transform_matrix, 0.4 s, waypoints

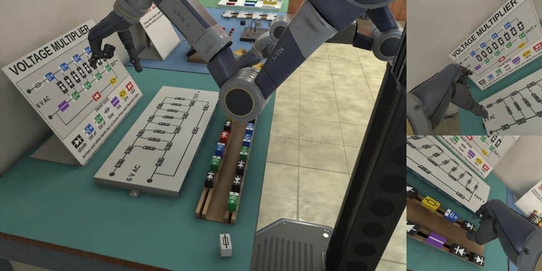R 323 -208 65, 0 0 -100, 100 0 0, 21, tips 15 22 125, 15 72 125, 6 44 74, -10 40 66, -22 39 60. L 581 123 263, 0 0 -100, -100 0 0, 72, tips 15 12 123, 16 -105 124, 6 -44 74, -10 -40 66, -21 -39 60. Base. Camera 199 811 583, 19 -80 -57, -97 -23 0
right matrix: 0.000 1.000 -0.002 0.323 1.000 0.000 0.002 -0.208 0.002 -0.002 -1.000 0.065; gripper: 0.021; thumb: 0.015 0.022 0.125; index: 0.015 0.072 0.125; middle: 0.006 0.044 0.074; ring: -0.010 0.040 0.066; little: -0.022 0.039 0.060
left matrix: 0.000 -1.000 -0.002 0.581 -1.000 0.000 0.001 0.123 -0.001 0.002 -1.000 0.263; gripper: 0.072; thumb: 0.015 0.012 0.123; index: 0.016 -0.105 0.124; middle: 0.006 -0.044 0.074; ring: -0.010 -0.040 0.066; little: -0.021 -0.039 0.060
base: 0.000 0.000 0.000

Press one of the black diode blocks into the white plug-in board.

right matrix: 0.000 1.000 -0.003 0.325 1.000 0.000 0.002 -0.210 0.002 -0.003 -1.000 0.053; gripper: 0.012; thumb: 0.015 0.029 0.125; index: 0.015 0.067 0.125; ring: -0.010 0.041 0.066; little: -0.021 0.039 0.060
left matrix: 0.000 -1.000 -0.003 0.564 -1.000 0.000 0.001 0.128 -0.001 0.003 -1.000 0.252; gripper: 0.057; thumb: 0.015 0.000 0.124; index: 0.015 -0.094 0.125
